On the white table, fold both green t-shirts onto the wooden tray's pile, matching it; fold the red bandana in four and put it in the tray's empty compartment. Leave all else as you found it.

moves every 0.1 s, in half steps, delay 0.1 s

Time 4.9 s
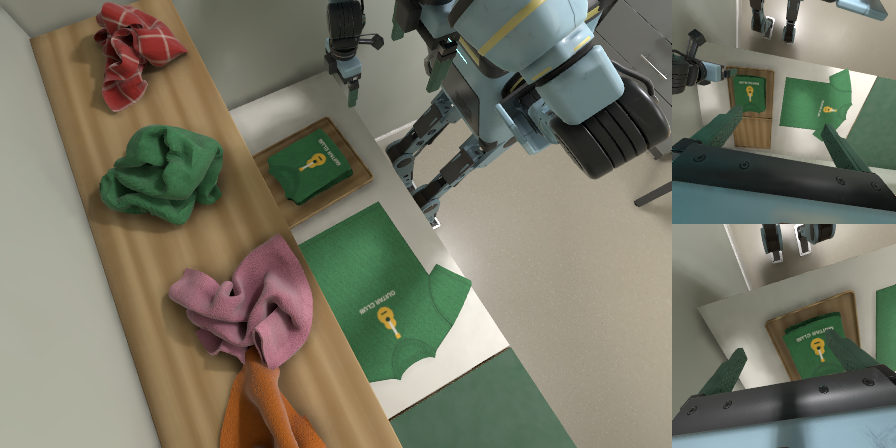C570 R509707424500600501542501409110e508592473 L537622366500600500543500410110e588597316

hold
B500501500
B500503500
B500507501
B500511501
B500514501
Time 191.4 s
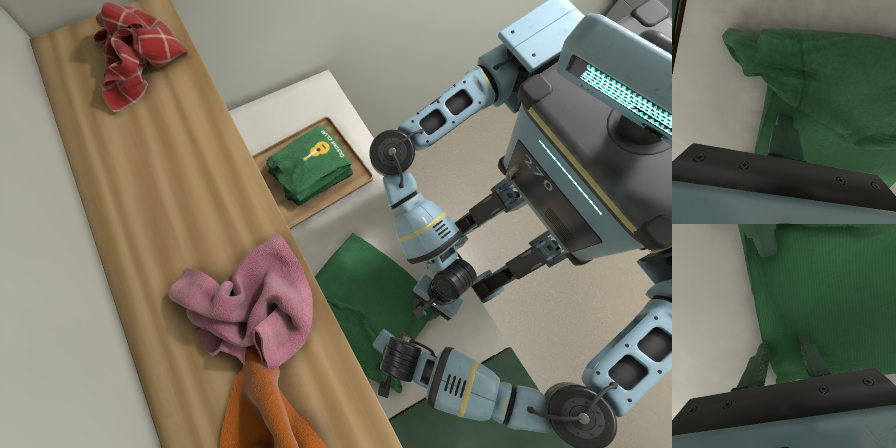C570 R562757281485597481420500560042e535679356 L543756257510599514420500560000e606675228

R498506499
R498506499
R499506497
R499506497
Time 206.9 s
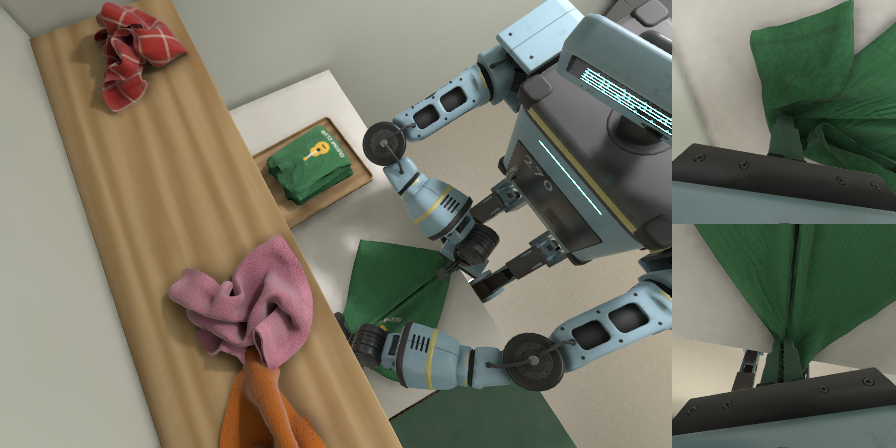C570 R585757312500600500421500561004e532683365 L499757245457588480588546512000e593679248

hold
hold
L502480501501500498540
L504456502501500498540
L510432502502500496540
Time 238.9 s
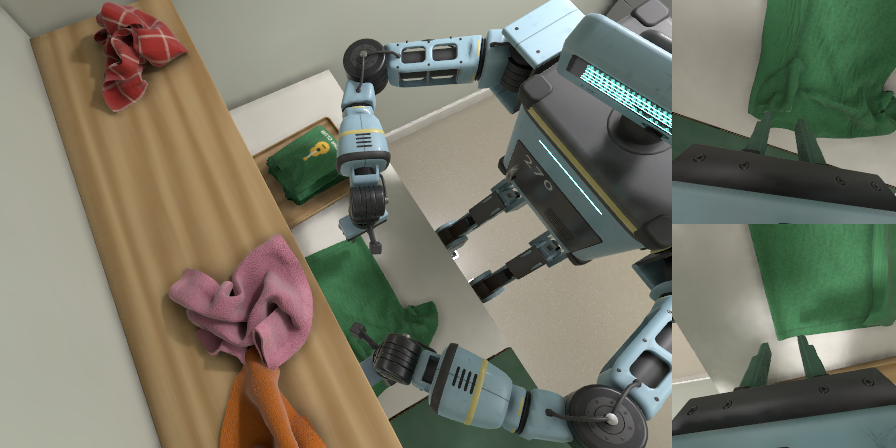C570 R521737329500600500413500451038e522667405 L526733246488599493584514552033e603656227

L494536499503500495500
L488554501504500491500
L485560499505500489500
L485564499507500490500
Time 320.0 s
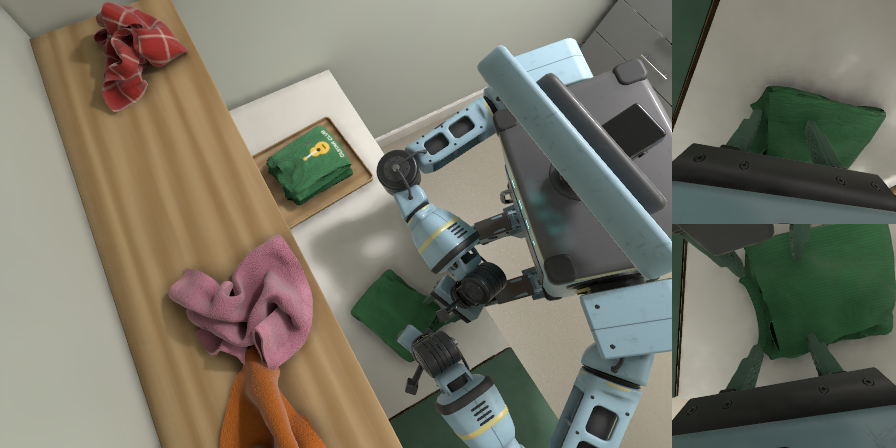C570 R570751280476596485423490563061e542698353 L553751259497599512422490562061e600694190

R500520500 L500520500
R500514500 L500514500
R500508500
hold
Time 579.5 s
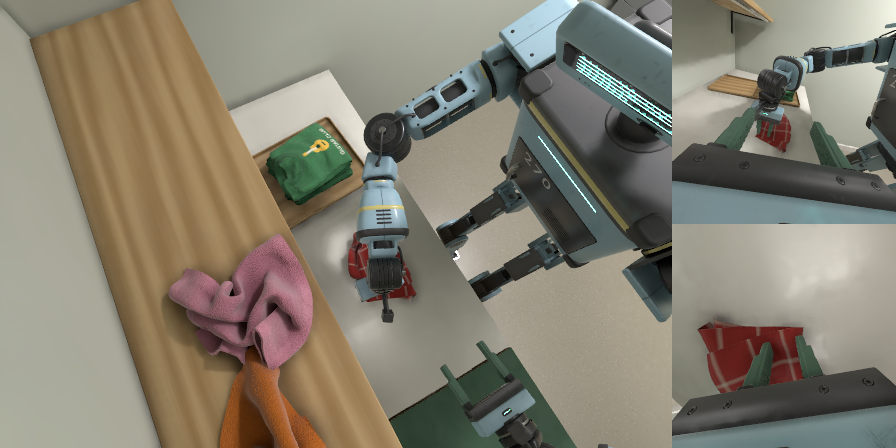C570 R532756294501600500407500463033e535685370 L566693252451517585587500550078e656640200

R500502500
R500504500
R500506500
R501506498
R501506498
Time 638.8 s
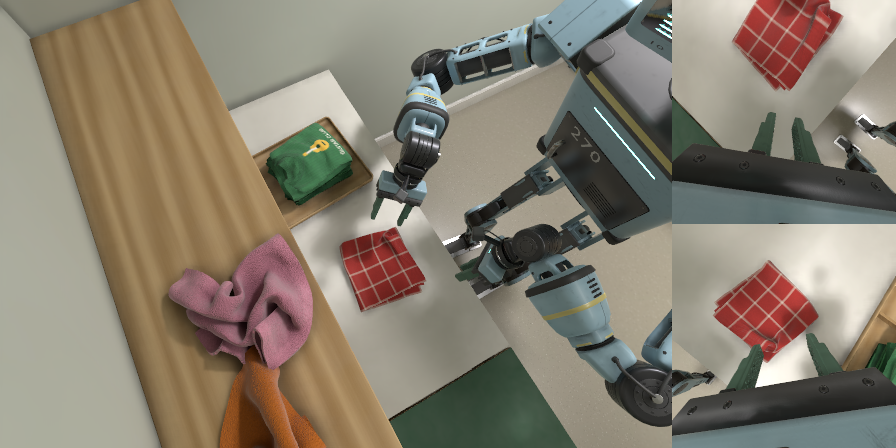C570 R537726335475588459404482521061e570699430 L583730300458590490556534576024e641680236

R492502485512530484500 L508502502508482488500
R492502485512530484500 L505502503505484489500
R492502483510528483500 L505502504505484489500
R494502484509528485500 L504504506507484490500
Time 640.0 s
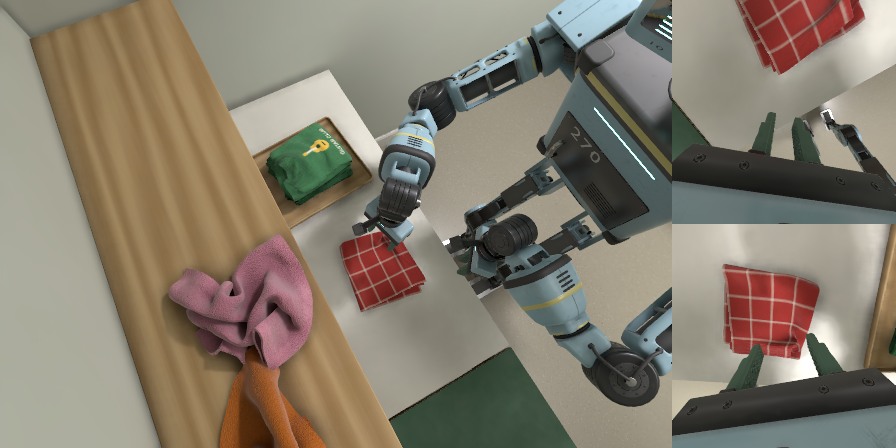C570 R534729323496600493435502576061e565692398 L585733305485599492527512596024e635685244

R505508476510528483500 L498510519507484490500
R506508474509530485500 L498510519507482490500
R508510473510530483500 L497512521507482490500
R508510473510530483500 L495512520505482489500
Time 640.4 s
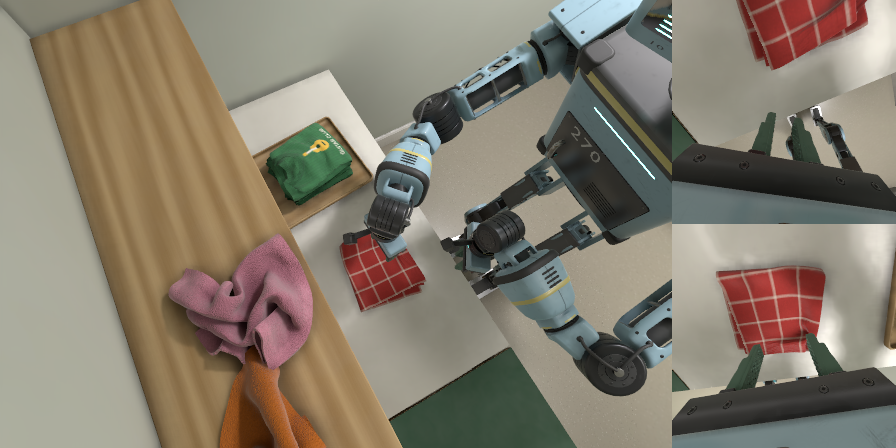C570 R535731318508600500453503588061e566688386 L584735309493600496515505599024e633687248

R508510473511528485500 L493510519505484489500
R508508479508522488500 L495508515506488492500
R505506485506514492500 L497506512504492495500
R502502492502508496500 L499504506
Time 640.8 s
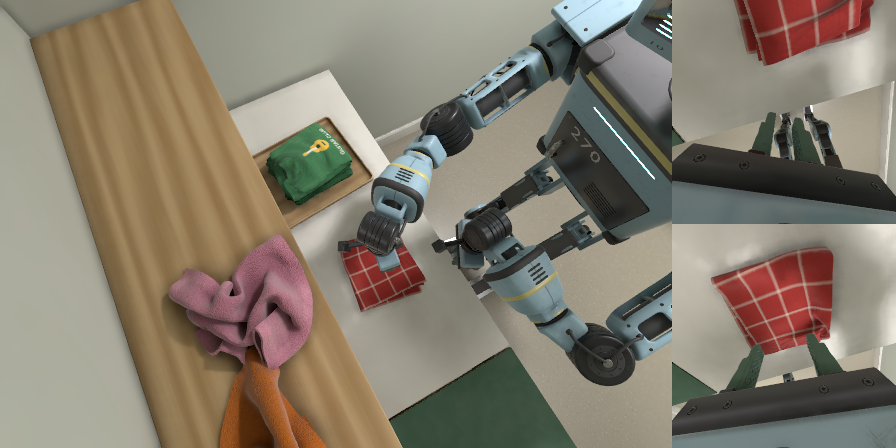C570 R536733313519598505471501596061e569683375 L583737313500600500505500600024e631689253

R501500498
R499500502500500500500
hold
hold
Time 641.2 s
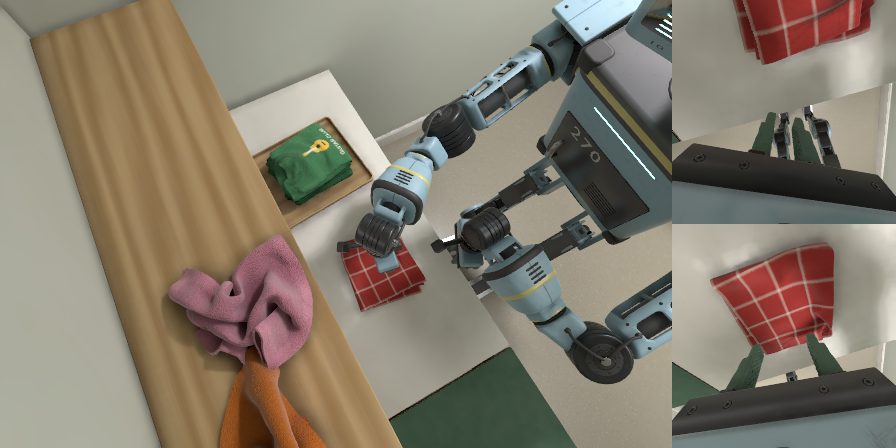C570 R537733312520598505473501596061e569682373 L583738313500600500504500600024e630690253

hold
B502497501
B505491502
B509484504
B513478505
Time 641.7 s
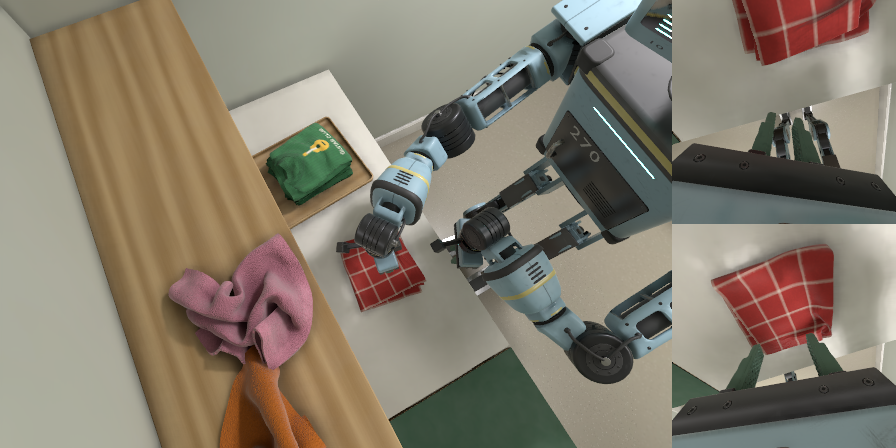C570 R536732312520598505472500596061e568682373 L582738314500600500504500600024e629690254

B516474507
B518470508
B520467509
B521465509
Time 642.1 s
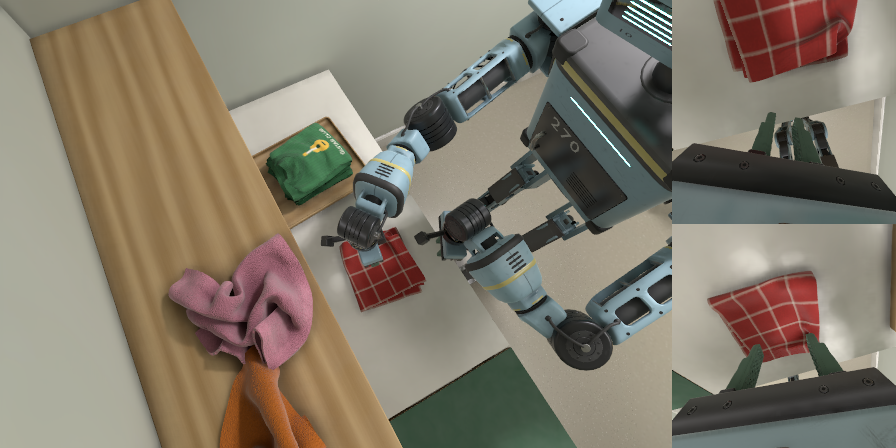C570 R526733317520598506470500596061e557682378 L572738319500600500502500600024e621690260

B521465509
B520466509
B519468508
B517471507
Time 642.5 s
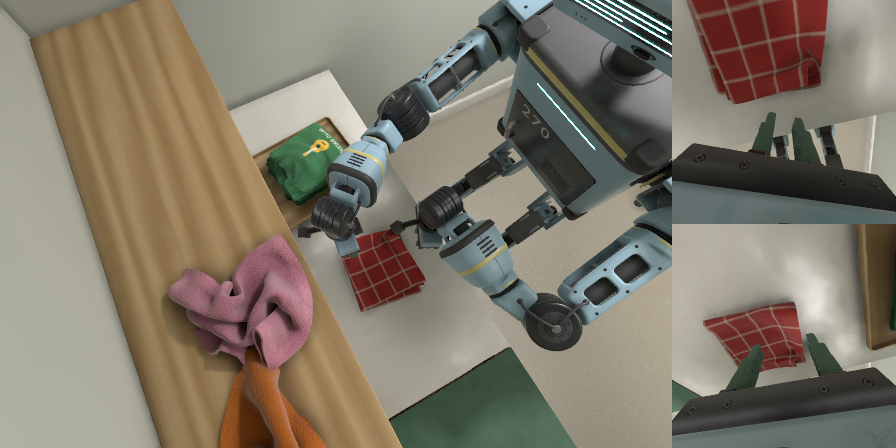C570 R512733323520598506468501595061e542682385 L559738326500600500499500600024e609690269

B514476506
B511481505
B508487504
B504494502
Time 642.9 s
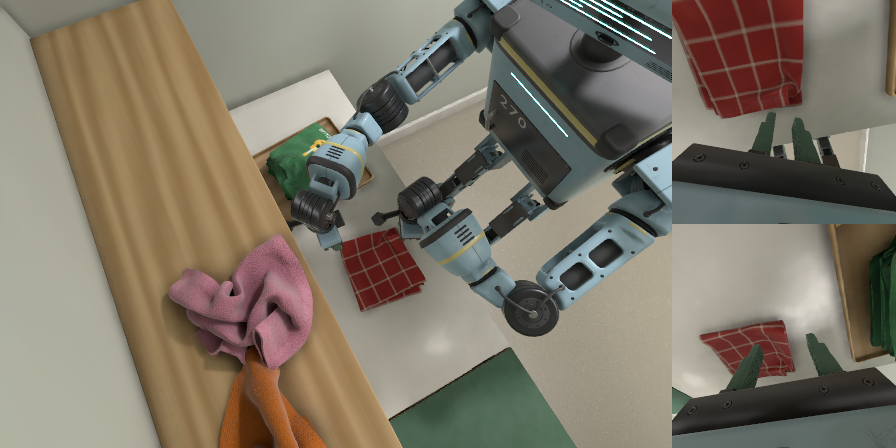C570 R503733327520598506466501594061e532682390 L549738332500600500497500600024e601690275

R503500499
hold
hold
hold
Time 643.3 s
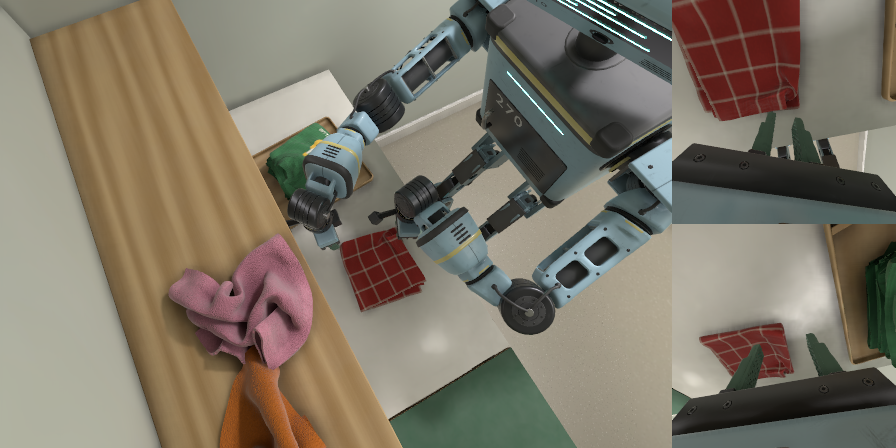C570 R502733327519598507466501594061e530682390 L548738332500600500497500600024e599690275

L498502499500500500515
L495510496500498500500
L493520492498496499500
L489530490498496499500
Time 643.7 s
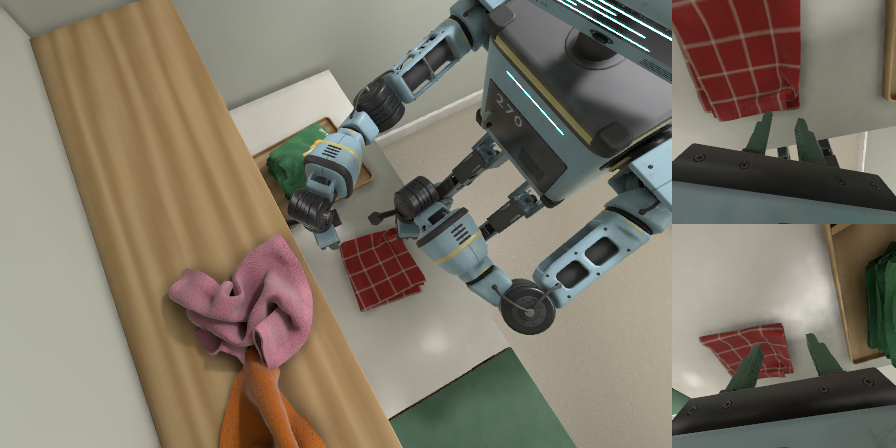C570 R502733327520598507466501594061e530682390 L547738331500600500496500600039e600690275

L486538487497494501500
L488542488497494501500
L491542491498496499500
L492542494
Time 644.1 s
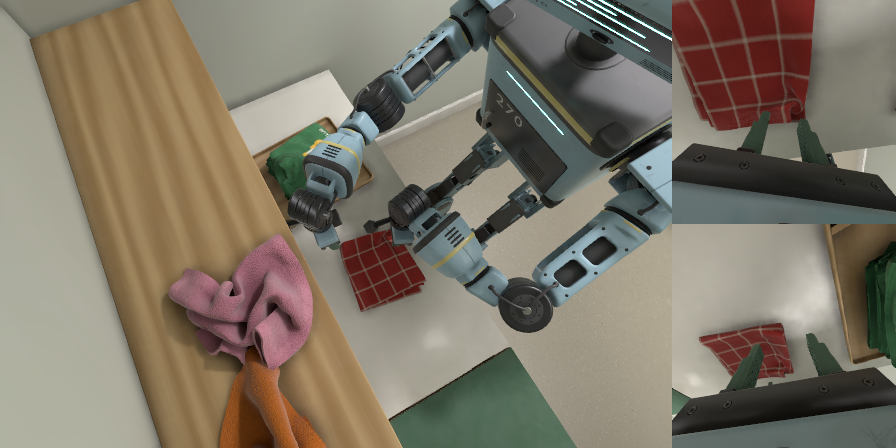C570 R502733327520598507466501594061e530682390 L545746329500600498492502600039e600692277

L494542495
L497534496
L498524499
L498512499
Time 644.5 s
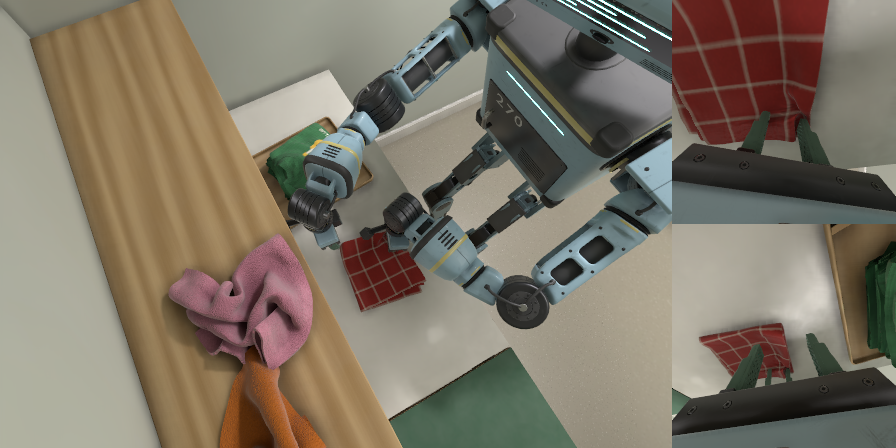C570 R502733327520598507466501594061e530682390 L544755328501600498492502600039e601695278

hold
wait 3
L500502500
hold
L500502500
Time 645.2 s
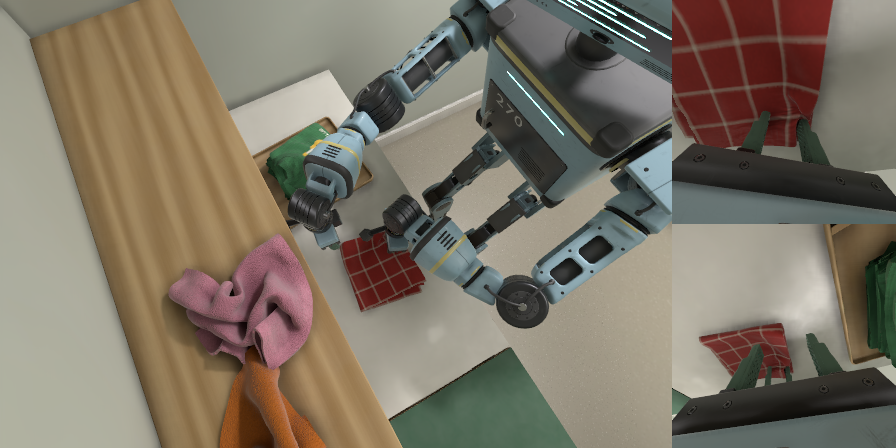C570 R502733327520598507466501594061e530682390 L543756328501600498492502600039e601696279

L500502500
hold
L500502500
L500502500
hold
L500502500
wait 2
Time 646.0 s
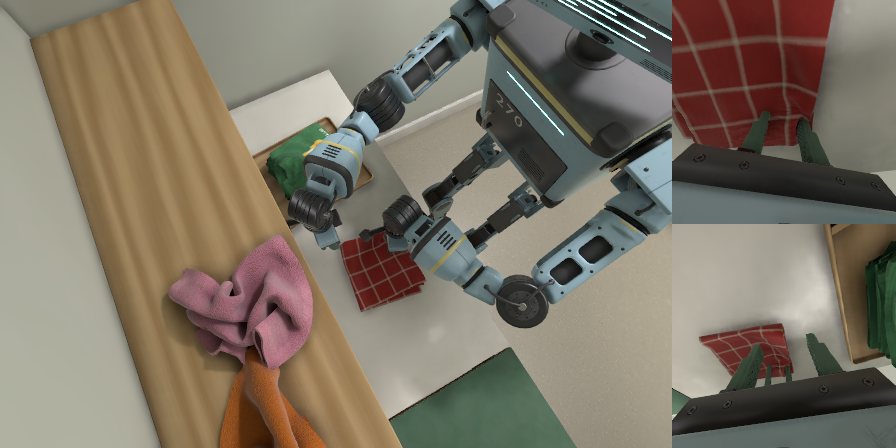C570 R502733327520598507466501594061e530682390 L544757328501600498492502600039e601696279

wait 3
L500502500
L500504500
L500506500
L500506500
L500506500
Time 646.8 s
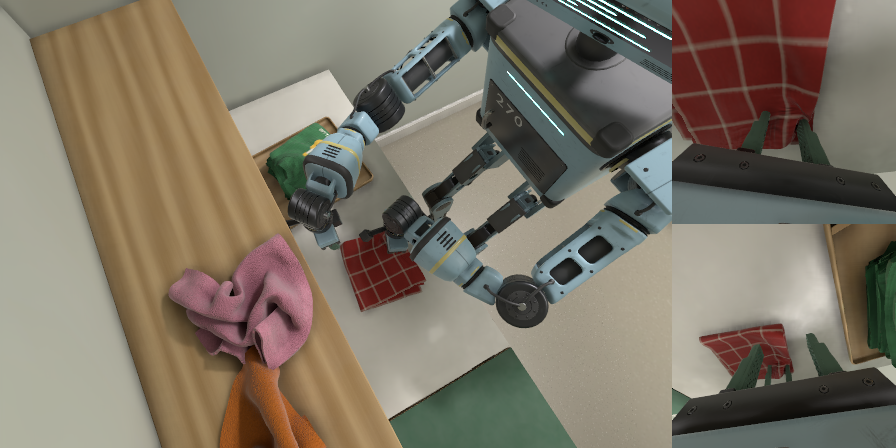C570 R502733327520598507466501594061e530682390 L544757328501600498492502600039e601696279

L500506500
hold
hold
hold
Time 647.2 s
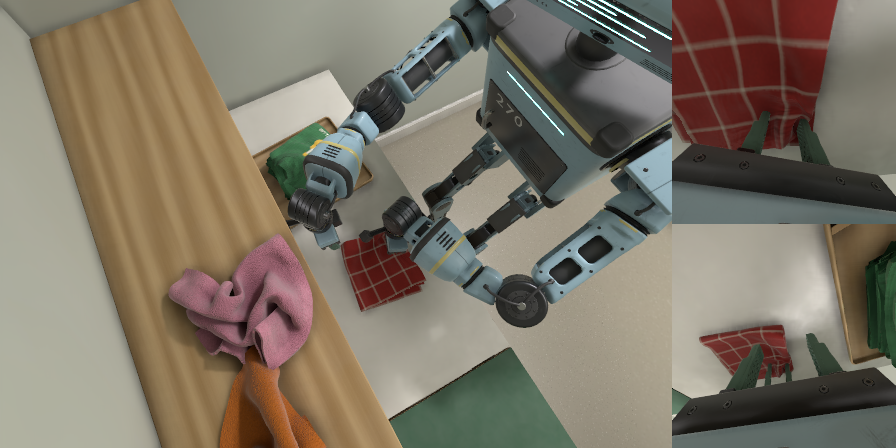C570 R502733327520598507466501594061e530682390 L544758328501600498492502600039e601696279

hold
L500502500
L500504500
hold
L500504500
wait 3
L500504504500498500540
L499504517500498500540
L498504528500500500540
L499504526498502499527
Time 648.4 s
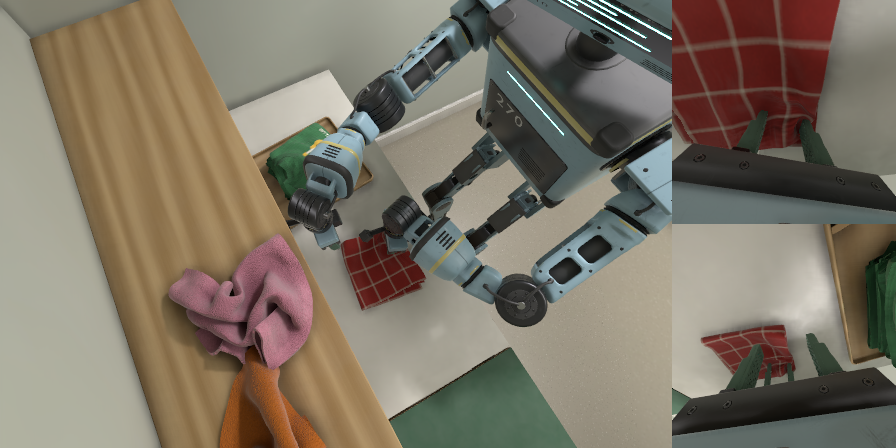C570 R502733327520598507466501594061e530682390 L543758329500600498491502600053e601697280

L500504518
hold
L501504503
hold
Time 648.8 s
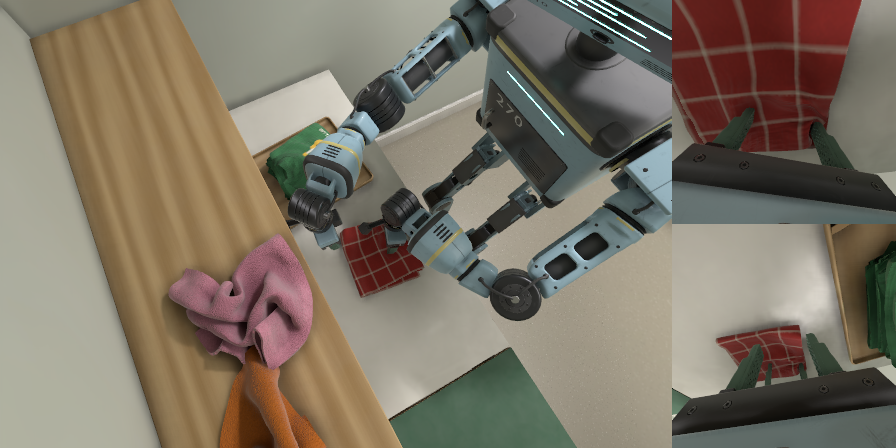C570 R502733327520598507466501594061e530682390 L543758333500600498492503600080e599697283

hold
L502504501500500500500
L502504501502500501500
L500504500504498500500
L500502500506498501500
L500504500504500500500
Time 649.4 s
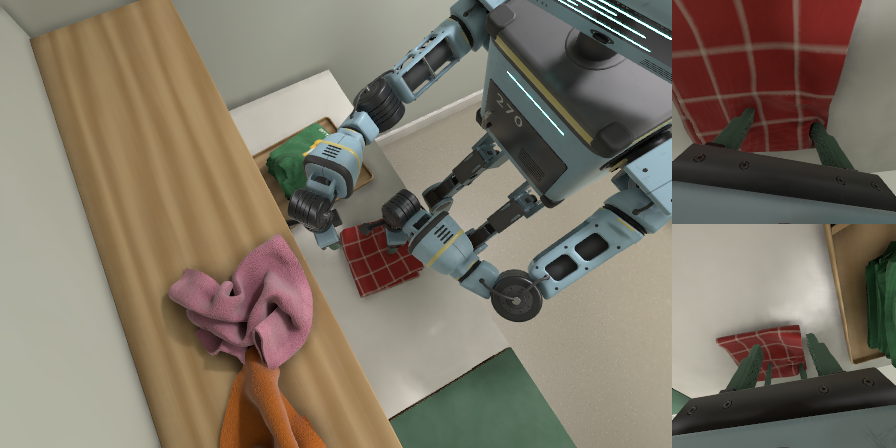C570 R502733327520598507466501594061e530682390 L543759333500600499491501600080e600697282

hold
hold
hold
hold
L502506501
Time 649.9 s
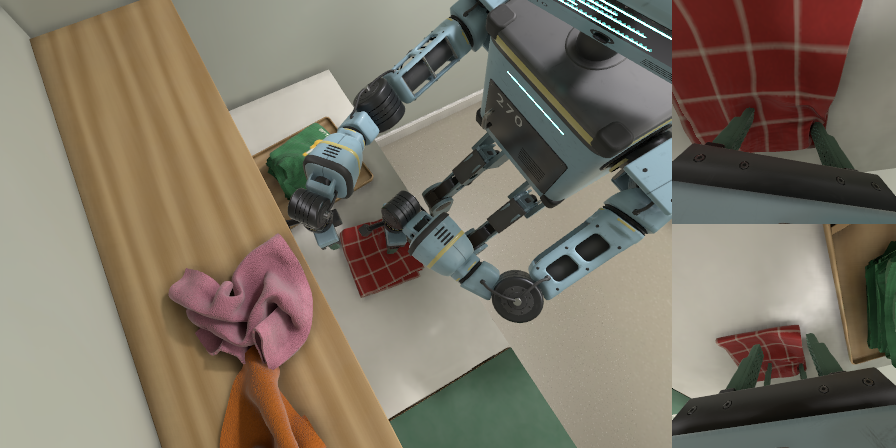C570 R502733327519598507466501594061e530682390 L543758333500600501491499600080e600698282

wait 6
L500506500500500500500
hold
hold
hold
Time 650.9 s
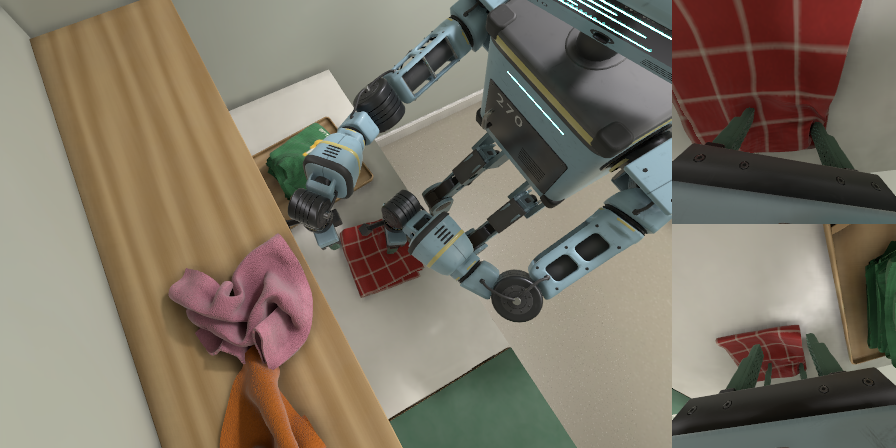C570 R502733327519598507466501594061e530682390 L543759333500600500491500600080e600697282

L502504501503500499529
hold
L500506500
hold
hold
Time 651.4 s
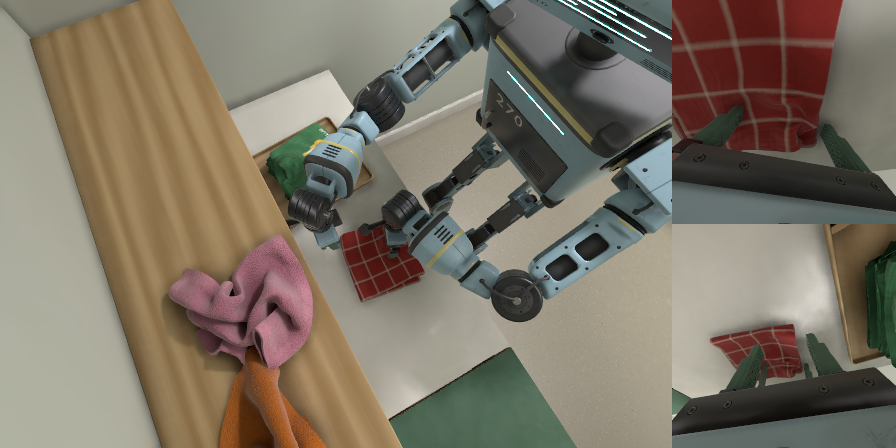C570 R502733327519598506466501594061e530682390 L543758333500600500491500600109e600697282

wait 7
R502506501 L503494499
R504512502 L503480499
R505518503 L498468499
R507520503 L498466499
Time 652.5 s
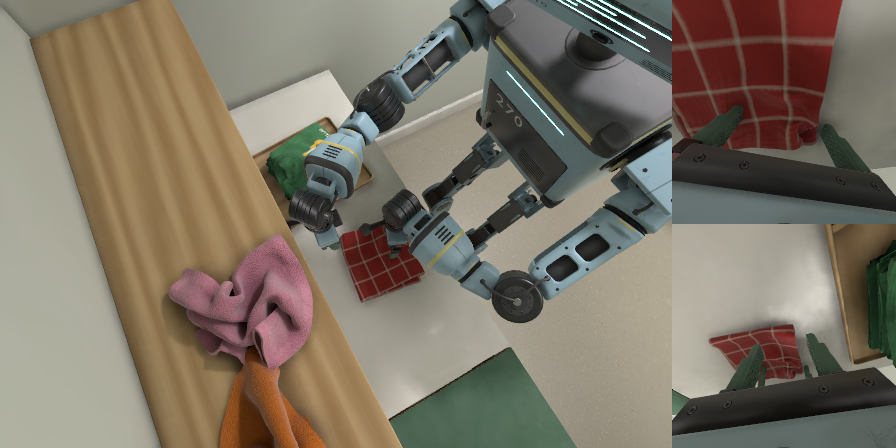C570 R502734328520598507466501594061e530683391 L543757333500600500491500600109e600697281

R505514503 L500478500
hold
hold
hold
